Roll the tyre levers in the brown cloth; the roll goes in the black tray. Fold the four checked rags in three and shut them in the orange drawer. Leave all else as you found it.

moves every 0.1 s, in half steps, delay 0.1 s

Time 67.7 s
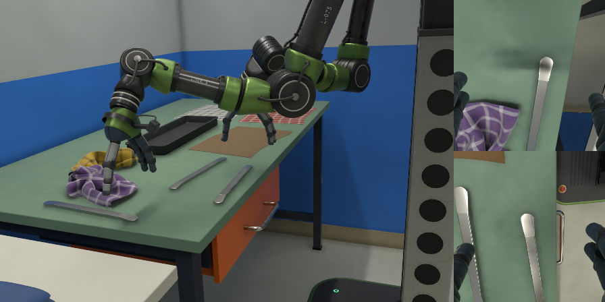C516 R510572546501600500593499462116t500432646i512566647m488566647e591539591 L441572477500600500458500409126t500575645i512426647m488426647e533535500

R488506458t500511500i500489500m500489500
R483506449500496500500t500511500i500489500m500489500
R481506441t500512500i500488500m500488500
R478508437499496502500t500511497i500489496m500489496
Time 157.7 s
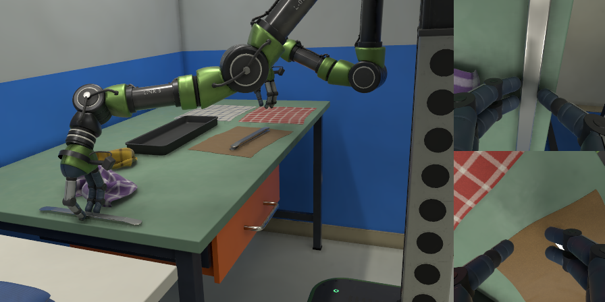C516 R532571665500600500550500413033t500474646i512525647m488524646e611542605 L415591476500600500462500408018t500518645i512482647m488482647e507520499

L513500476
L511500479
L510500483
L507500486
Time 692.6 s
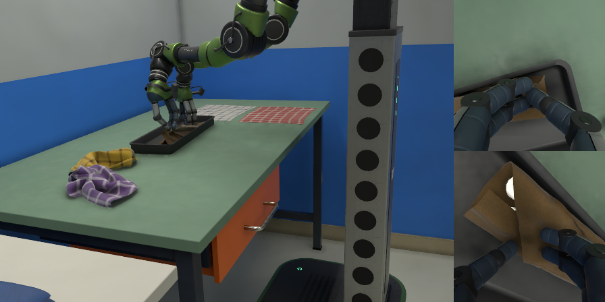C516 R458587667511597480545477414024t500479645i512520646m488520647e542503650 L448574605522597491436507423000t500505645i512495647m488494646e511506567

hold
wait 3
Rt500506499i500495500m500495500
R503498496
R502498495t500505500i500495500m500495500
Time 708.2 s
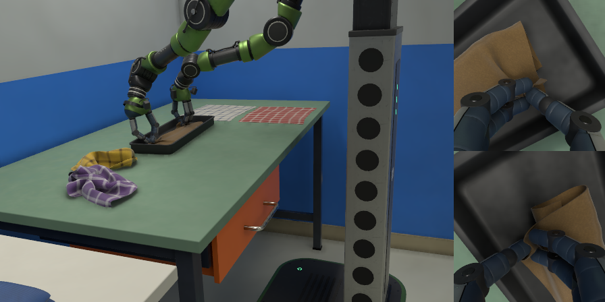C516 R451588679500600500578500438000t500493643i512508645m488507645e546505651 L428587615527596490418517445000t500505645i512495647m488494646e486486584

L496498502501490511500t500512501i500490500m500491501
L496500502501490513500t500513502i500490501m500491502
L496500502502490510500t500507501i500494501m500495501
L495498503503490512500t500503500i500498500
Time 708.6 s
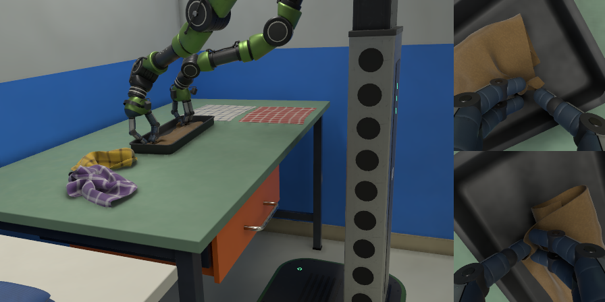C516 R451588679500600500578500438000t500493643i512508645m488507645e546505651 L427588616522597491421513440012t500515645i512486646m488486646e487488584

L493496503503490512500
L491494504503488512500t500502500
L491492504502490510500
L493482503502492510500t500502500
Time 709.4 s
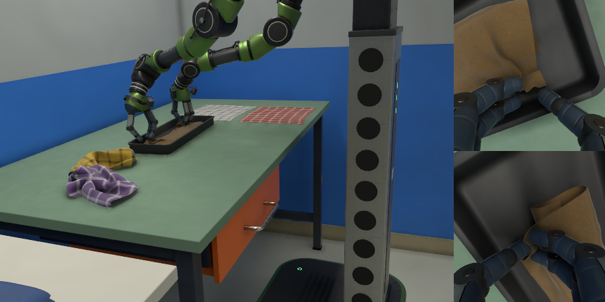C516 R451588679500600500578500438000t500493643i512508645m488507645e546505651 L424584617511599496425505434017t500518646i512484646m488484647e493493581

L507468497504512503500
L508472498504514503500
L509474496502514504500
L510472498502516504500
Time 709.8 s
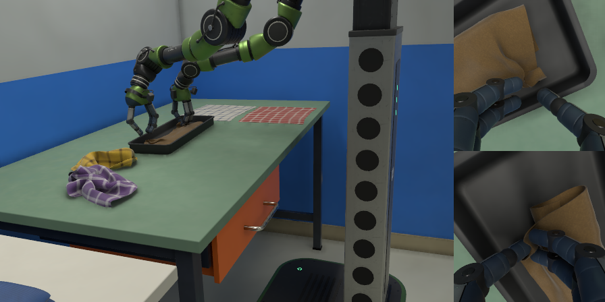C516 R451588679500600500578500438000t500493643i512508645m488507645e546505651 L425578617508600497421505439016t500517645i512484646m488484647e499499575

L510474498501514502500
L508480498501510502500
hold
hold
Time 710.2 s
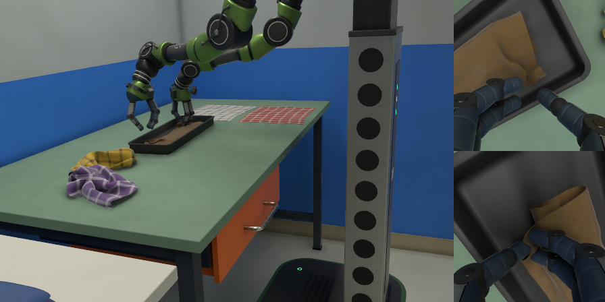C516 R451588679500600500578500438000t500493643i512508645m488507645e546505651 L426575617507600497417504445016t500517645i512484646m488484647e502501573

hold
hold
R503498501
R504498503
R505498506501498502500
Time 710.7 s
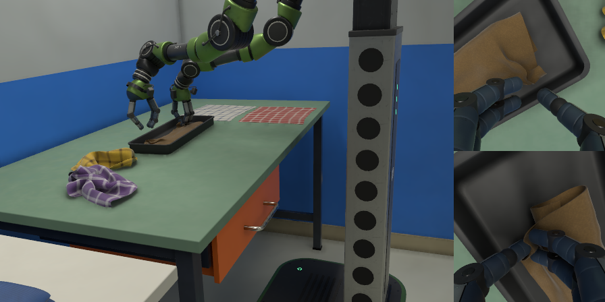C516 R451588679500600500578500438000t500493643i512508645m488507645e546505651 L426574617506600497416504446016t500517645i512484646m488484647e502501573

R506498508
R508498512500496500500
R509498514500496500500
R509500514500496500500
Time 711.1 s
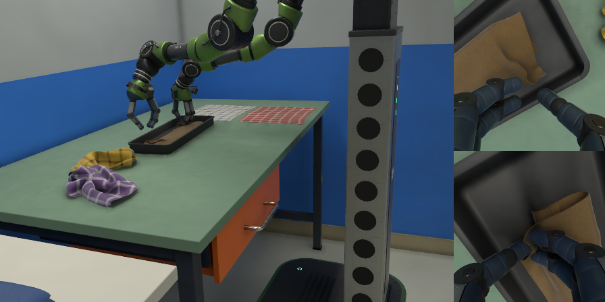C516 R452588681500600500579500439000t500493643i512508645m488507645e547505651 L426574617506600497416504446016t500517645i512484646m488484647e502501573

R508500512500496500500
hold
R505498506
hold
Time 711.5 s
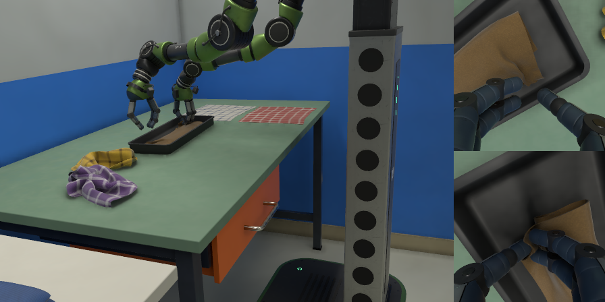C516 R453588682500600500580500441000t500493643i512508645m488507645e547505652 L426574617506600497416504446016t500517645i512484646m488484647e502501573

hold
hold
hold
R508488521t500508496i500493497m500494497 L507494488502502499500
R512480539t500500499i500500499m500501499 L514490478502504499500
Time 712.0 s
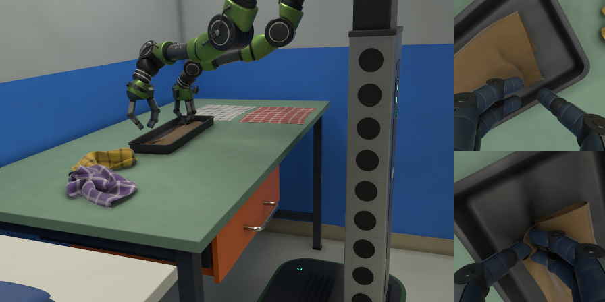C516 R453588683500600500580500441000t500493643i512508645m488507645e547505652 L426574617506600497416504446016t500517645i512484646m488484647e502501573

R514476540498500501500t500491501i500507501m500508501 L515488475504512498500
R512476525496500502500t500487503i500509502m500510502 L510490480504520498500
R510480511494500501500m500510502 L507494486505526497500
R506482504494500501500t500494501m500505501 L506496489507528497500
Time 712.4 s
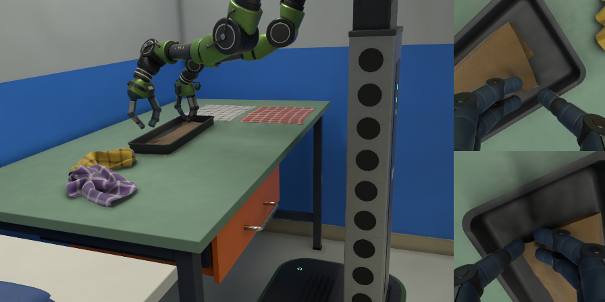C516 R455585688499600499580500441014t500484645i512515646m488515646e549506654 L428573614507600499412506452016t500517645i512484646m488484647e506504569

R508484503494500501500i500502500 L504496489508528498500
R508484503494500501500 L504496489508528498500
R510482502494500501500 L506496489508528498500
R510482502494500501500 L506496490509528500500
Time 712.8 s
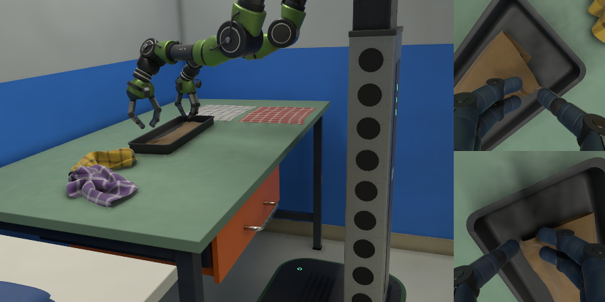C516 R456582689499600495580498441020t500481645i512518647m488518646e551506654 L428573612509600502406509467016t500517645i512484646m488484647e509506565

R509484500494500501500 L506496490509528500500
R508484503494500501500 L506496489509528500500
R508484503494500501500 L504496489508528498500
R508482503494500501500 L504498489508528498500
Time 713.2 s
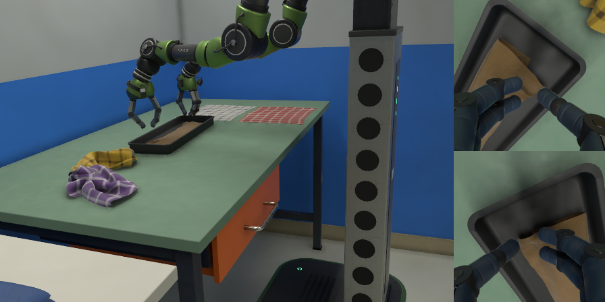C516 R457580689499600492580496441020t500481645i512518647m488518646e552507655 L429572611509599505402510483016t500517645i512484646m488484647e512508562

R509480500494498501500 L505496491509528500500
R513476499493498499500 L506496490509528500500
R515474495491500500500 L508496489507530501500
R517472494490500498500 L508494489507530501500
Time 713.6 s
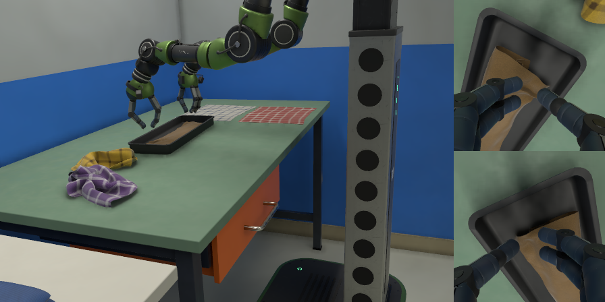C516 R458577689499599488581494441020t500481645i512518647m488518646e553507655 L430572609511599508401511499016t500517645i512484646m488484647e514509559

R519474493490500498500 L508496489507528501500
R519474493490500498500 L506496490507526501500
L504496494507518501500
R507488497
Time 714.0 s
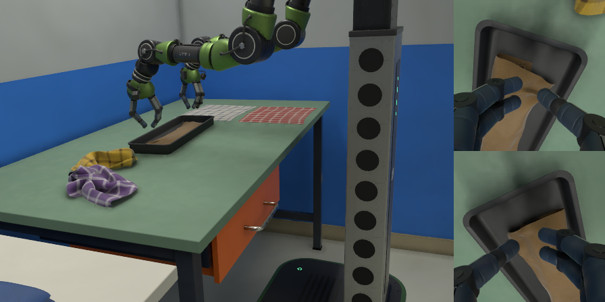C516 R461572688500598483581490442020t500481645i512518647m488518646e555508655 L431571608512599509402510515016t500517645i512484646m488484647e516510556

hold
L502498499500502500500
hold
hold
hold
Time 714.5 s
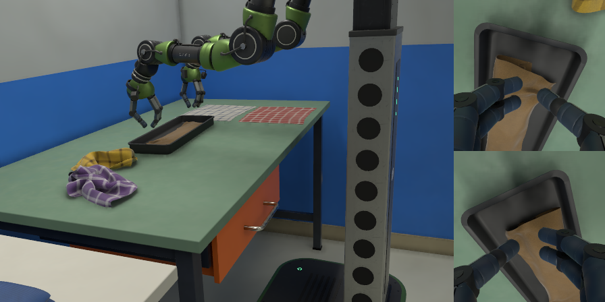C516 R461572688500598481581489442020t500481645i512518647m488518646e556508655 L431571608512599510402510518016t500517645i512484646m488484647e516510555

R502498499501500502500t500492500i500509500m500509500 L503500501t500509500i500491500m500491500
R499498498t500483500i500517500m500517500 L504500503501500502500t500517500i500483500m500483500
R497500495502498504500t500477500i500524500m500524500 L503500505500500504500t500523500i500476500m500476500
R494500492504498505500t500474500i500526500m500527500 L502498508500502504500t500526500i500474500m500474500
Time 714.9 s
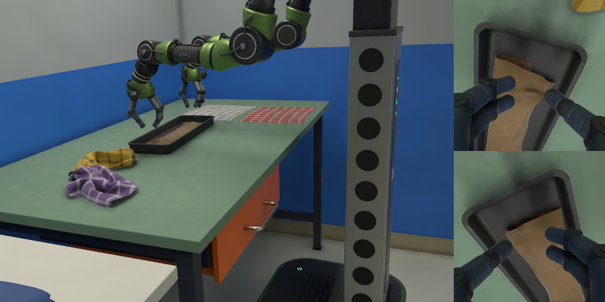C516 R461572688499598482581490442043t500469646i512529647m488529647e556508655 L431571608512599510402510518039t500529646i512473647m488473647e516510555

R490500489505496506500t500473500i500527500m500528500 L501498513499502507500t500527500i500473500m500473500
R489498485507496506500t500479500i500522500m500522500 L501498515500502509500t500523500i500476500m500476500
R486498484508496507500i500513499m500513499 L502500519501502511500
R485498483508496507500 L500500520501502511500
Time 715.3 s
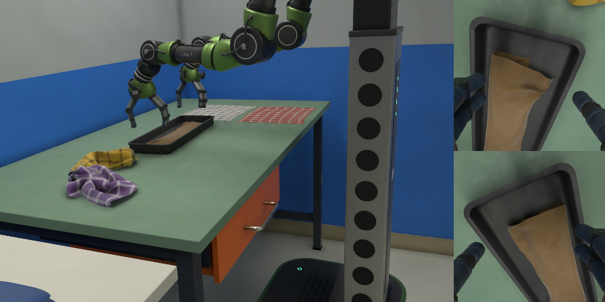C516 R459572686496599485582495443106t500438646i512561647m488561647e557509654 L431571610507599510402505519105t500561646i512440647m488439648e518510556

R486500484509496509500 L501498522501502511500
R485500483508496507500 L500498520501502511500m500499499
R485500483508496507500 L501498522501504511500
R486498484510496506500 L500500520499504512500
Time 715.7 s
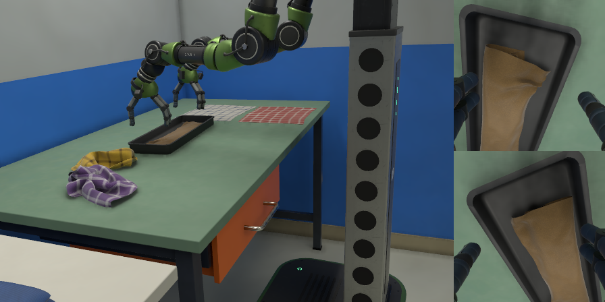C516 R457572684493599489583500445109t500436646i512563647m488563646e557509653 L430571614502599510402500521109t500563646i512437647m488437647e518510556

R486498484509496509500 L500500520499504512500
R485498483509496509500 L500500520499502512500
R485498483509496509500 L501498522501502511500
R485500483510496506500 L503498521501502511500
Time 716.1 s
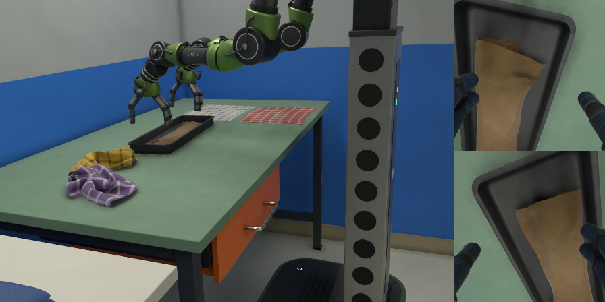C516 R454572682488599494584507447109t500436646i512563647m488563646e558509651 L430571617496599509403494523109t500563646i512437647m488437646e519511557

R486500484510496506500 L503500521501502511500
R486500484510494506500 L503500521499504512500
R486500484508494507500 L500500520499504512500
R485500483508496507500 L500498520499504512500
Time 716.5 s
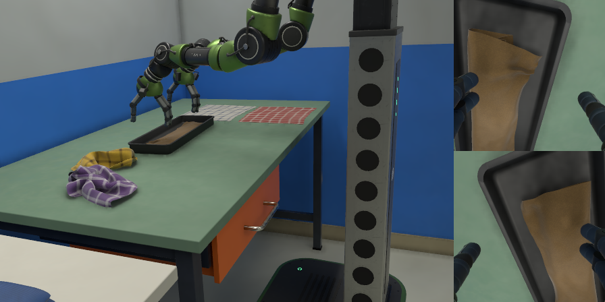C516 R451572679485599499586513450109t500436646i512563647m488563646e558509650 L430572621490599509404488524109t500563646i512437647m488437646e520511557

R485500483509496509500 L500498520501502511500
R485498483511496508500 L500498520501502511500
R485498483510496506500 L501500522501502511500
R486498484510496506500 L501500522499502512500
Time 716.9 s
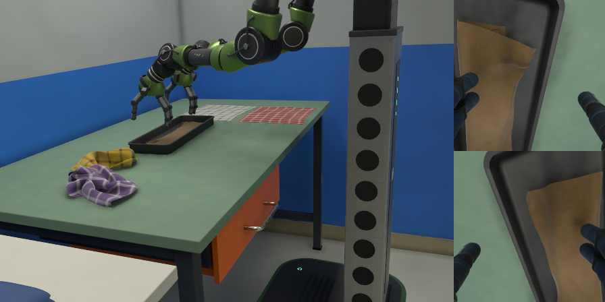C516 R448572677481598504586519453109t500436646i512563647m488563646e559510649 L430571624484598509405482525109t500563646i512437647m488437646e521511558

R486500484510496506500 L501500522499502512500
R486502484510496506500 L500500520499502512500
R486504484510496506500 L500504520499504512500
R486506484508496507500 L500508520501504511500
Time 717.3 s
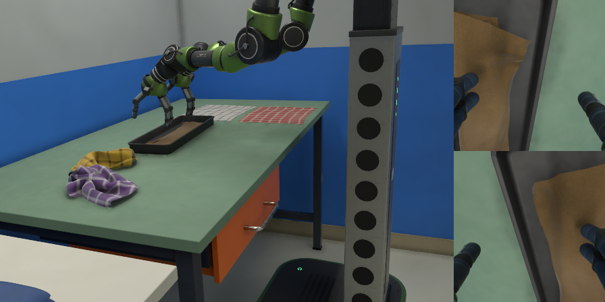C516 R446572674477597508586524456109t500436646i512563647m488563646e558510648 L429572627478597509407477527109t500563646i512437647m488437646e521511559

R489514485508496507500 L501514517500502509500
R491520486507496506500 L502520514499502507500
R494522492 L502522508
R497520495 L502520504
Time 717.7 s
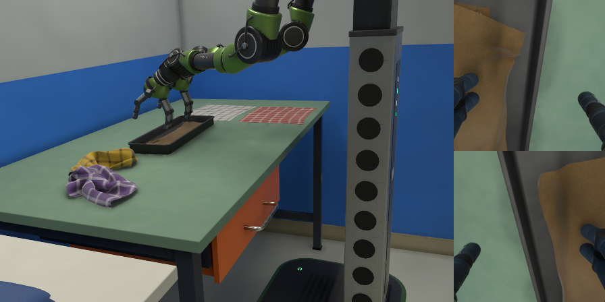C516 R443575672474596512586529459109t500436646i512563647m488563646e558509647 L429575630473596508408472528109t500563646i512437647m488437646e520510560

R499516498 L502516499501500502500
R502512499 L502510499
hold
hold
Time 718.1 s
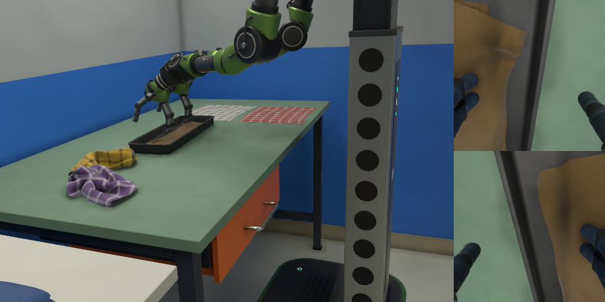C516 R443578672473596512586529459109t500436646i512563647m488563646e557509647 L429577631473596509409471528109t500563646i512437647m488437646e520510561

hold
L502500499
R502502499 L502504499
R502508499 L502508499
R502512499 L502510499
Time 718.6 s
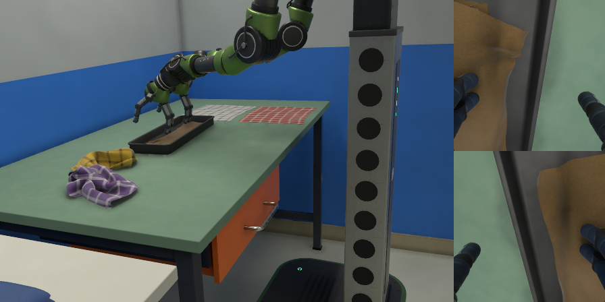C516 R443578672473596512586529459109t500436646i512563647m488563646e557509647 L429578631473596509409471528109t500563646i512437647m488437646e520510561

R502512499 L502512499
R502512499 L502514499
R502512499 L502514499
R501512497 L502512499
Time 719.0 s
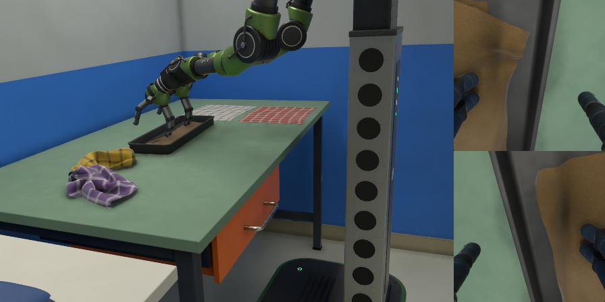C516 R443581672473596512586529459109t500436646i512563647m488563646e556509647 L429580631473596509408471528109t500563646i512437647m488437646e520510561

R501512497 L502512499
hold
Ri500502500
hold
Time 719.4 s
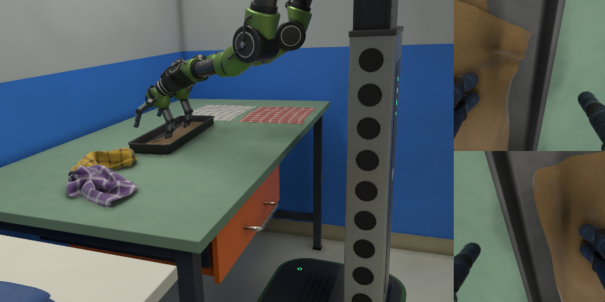C516 R443582672473596512586529459109t500436646i512561647m488563646e555509647 L429582631473596509409471528109t500563646i512437647m488437646e519510562

Ri500503500
hold
hold
Ri500502499
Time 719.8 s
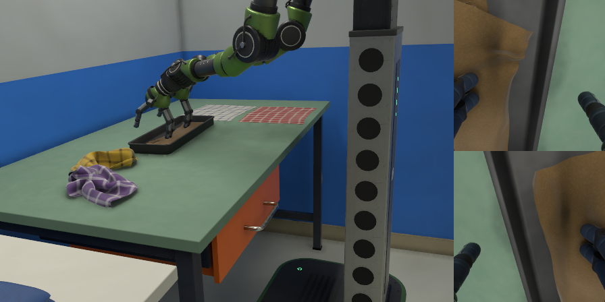C516 R443583672473596512586529459109t500436646i512563647m488563646e555509647 L429582631473596509409471528109t500563646i512437647m488437646e519510562

R502500499
R500502500 L500500500
hold
L500502500
hold
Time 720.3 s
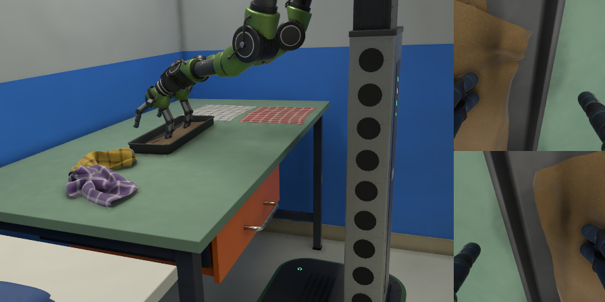C516 R443583672473596512586529459110t500436646i512564646m488563646e555509647 L429582631473596509409471528109t500563646i512437647m488437646e519510562

R503502501i500501500
hold
Rm500499501
hold
Ri500500501
Li500500499
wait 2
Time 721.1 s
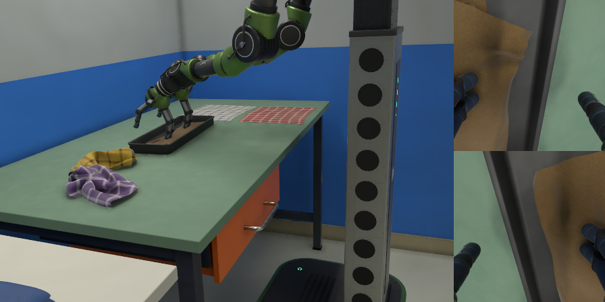C516 R443583672474596512587529459110t500436646i512564647m488563647e555509647 L429582631473596509408471528109t500563646i512437646m488437646e519510562

hold
R498502501m500498500 L497500499
R496502502 L496500500i500500501
R493502503i500499500 L492500502
R493500503 L493500503m500501501
R491500504 L491500504
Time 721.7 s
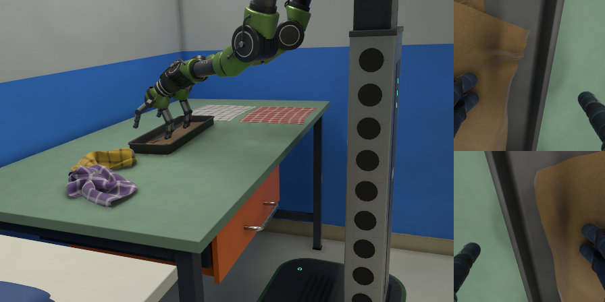C516 R442583672474596512587529459110t500436646i512564647m488563647e554508647 L428583631473596509408471528110t500563646i512436646m488436646e518509562

R491500504i500499500 L493500503
R491500504 L490500502
R493500503 L492500502i500502500
R493500503 L490498502m500502500
